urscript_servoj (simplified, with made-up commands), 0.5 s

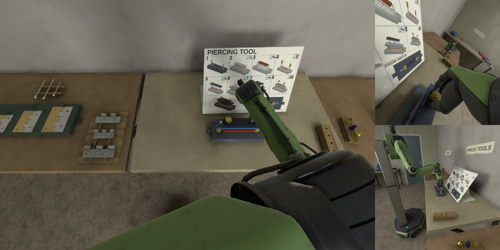R joints 4 35 98 -112 103, 385 -460 121, 1 2 -100, -31 -95 -2, 19, tips 13 28 124, 25 62 125, 6 62 124, -11 43 56. Torso joints 873. Base. Camera 113 -25 762, 48 -19 -86, -37 -93 0
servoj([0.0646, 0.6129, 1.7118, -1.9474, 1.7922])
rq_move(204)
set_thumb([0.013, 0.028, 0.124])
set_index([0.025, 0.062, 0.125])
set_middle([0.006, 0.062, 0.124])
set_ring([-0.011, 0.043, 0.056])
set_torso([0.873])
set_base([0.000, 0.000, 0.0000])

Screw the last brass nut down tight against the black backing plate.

servoj([0.0658, 0.6125, 1.7103, -1.9460, 1.7893])
rq_move(170)
set_thumb([0.013, 0.021, 0.125])
set_index([0.025, 0.070, 0.125])
set_middle([0.006, 0.070, 0.125])
set_ring([-0.010, 0.042, 0.058])
set_base([0.000, 0.000, -0.0003])
